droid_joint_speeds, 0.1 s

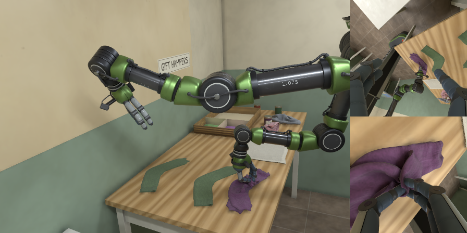R joints -21 8 92 6 -91 145, 465 -105 821, -28 -40 -87, -49 -72 49, 0, tips 0 -13 142, 12 0 145, -12 -1 146. L joints 16 75 39 38 -109 150, 717 330 1217, -42 -21 -88, 76 -62 -21, 100, tips 0 59 145, 12 -58 147, -12 -58 147. Torso joints 653. Base. Camera 163 1040 1500, 49 -82 -29, -87 -49 -8

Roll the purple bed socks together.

[-0.01, -0.02, 0.02, -0.02, 0.03, 0.03, 1.00, 0.000, 0.000, 0.000, 0.000, 0.000, 0.000, 0.000, 0.000, 0.000, 0.00, 0.00, 0.00, 0.00, 0.00, 0.00, 0.21, 0.000, 0.000, 0.000, 0.000, 0.000, 0.000, 0.000, 0.000, 0.000, 0.000, 0.000, 0.000, 0.00]
